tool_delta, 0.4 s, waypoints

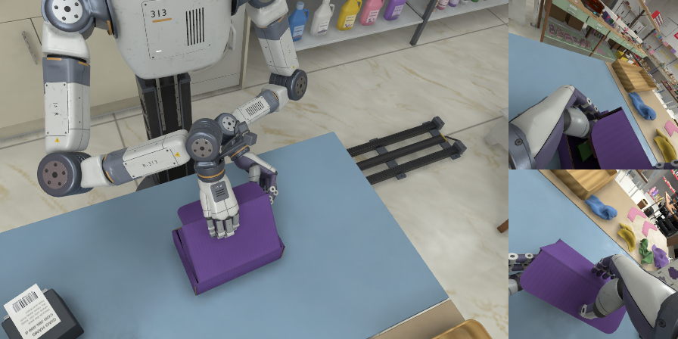R -1 856 472, -9 98 18, 45 20 -87, 72, tips 15 3 125, 21 90 126, 4 90 125, -13 90 122, -28 92 108. L 108 906 537, 7 36 -93, -95 -26 -18, 2, tips 15 -36 125, 21 -52 126, 4 -54 126, -12 -49 121, -27 -49 109. Base. Camera 1856, 7 81 57, 100 -9 0

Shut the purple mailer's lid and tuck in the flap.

R500500500500500500492t500506500i500497500m500498500r500495500l500495501 L499501501499499499521t500509500i500484500m500488500r500489500l499481500 B500500500
